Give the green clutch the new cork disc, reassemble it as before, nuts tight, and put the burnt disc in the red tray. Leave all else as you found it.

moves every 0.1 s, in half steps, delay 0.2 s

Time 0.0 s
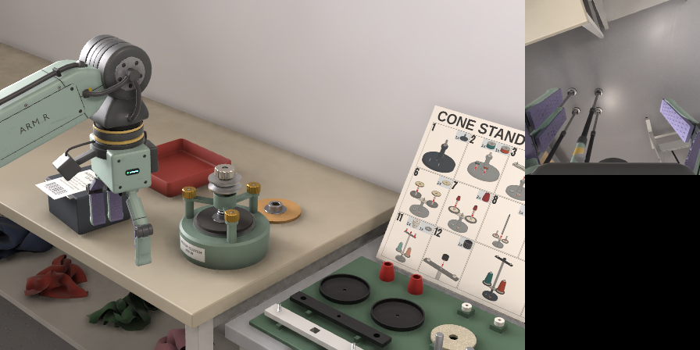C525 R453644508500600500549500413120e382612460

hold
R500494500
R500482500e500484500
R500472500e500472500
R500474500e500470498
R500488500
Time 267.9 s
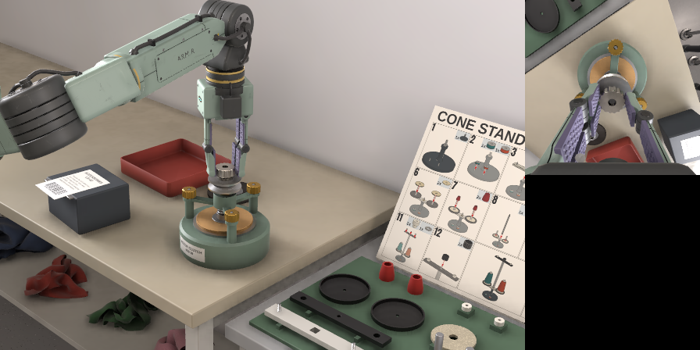C525 R483651592500600500404500471034e425606525

R500498500500542500500
hold
hold
hold
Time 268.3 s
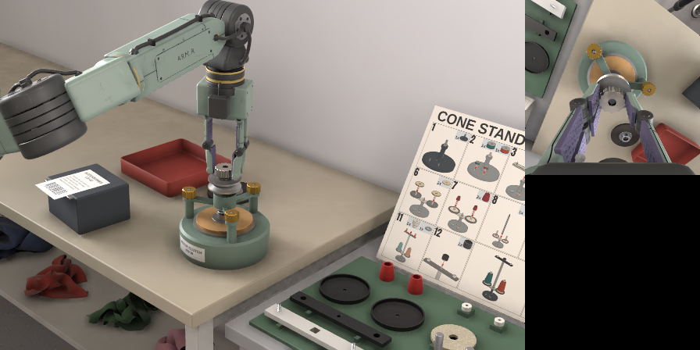C525 R483651592500600500403500524034e425605525

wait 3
R500496500
hold
hold
R500496500500464500512
R500496500500424500500
R500498500500402500500e515538494
R500502500500392500500e512530497
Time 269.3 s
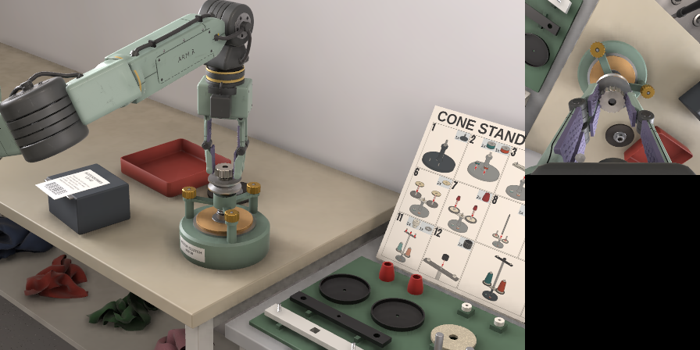C525 R483651592500600500400500507038e425606525

R500502500500390500500e502506500
R500500500500386500500e504508499
R500500498500386500500e500498500
R500500500500386500500e502504500
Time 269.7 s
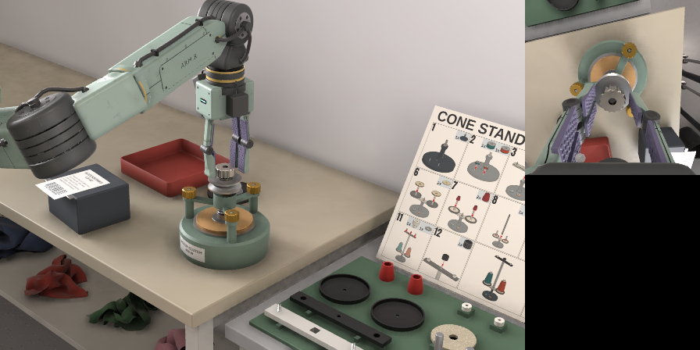C525 R483651592500600500425500434046e427612524

R500500500498388500500e498492502
R500500500500388500500e502502502
R500500500500388500500e500500500
R500500500500386500500e500502500
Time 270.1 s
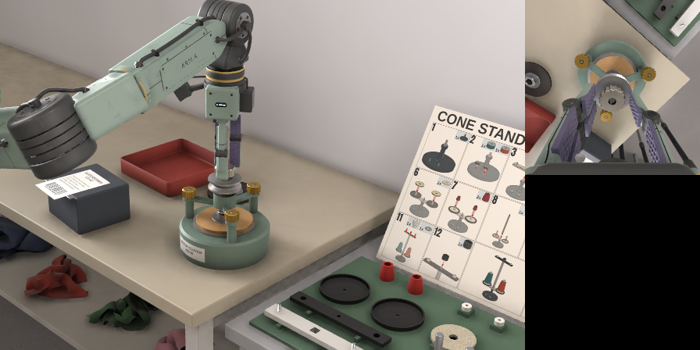C525 R483651592500600500498500400046e428612524

R500500500500388500500e498496500
R500500500500388500500e500500500
R500500500500388500500e504508499
R500500500500388500500e500500500
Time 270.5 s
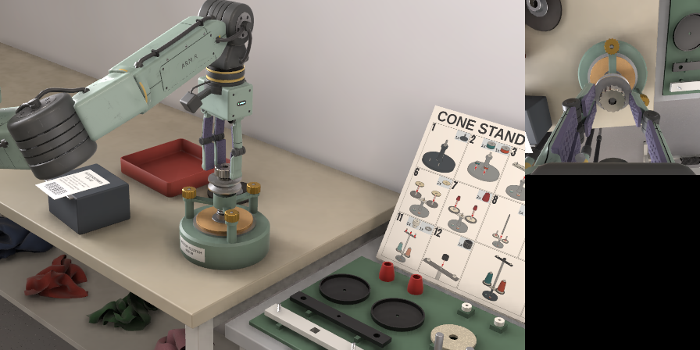C525 R483651592500600500573500432046e428612524

R500500500500388500500e498498498
R500500500500386498500e496494499
R500500500500386500500e500500500
R500500500500386500500e498496500
